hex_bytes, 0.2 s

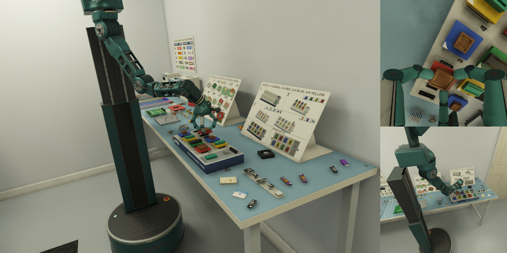R 25 433 1185, -1 100 0, -93 -1 -37, 43, tips 0 -30 136, 26 15 137, -26 15 137. Base. Camera 509, -4 32 95, 99 11 0

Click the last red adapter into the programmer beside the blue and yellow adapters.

7FC7FB8297F3807801CEB800800800800800800800800800800800800
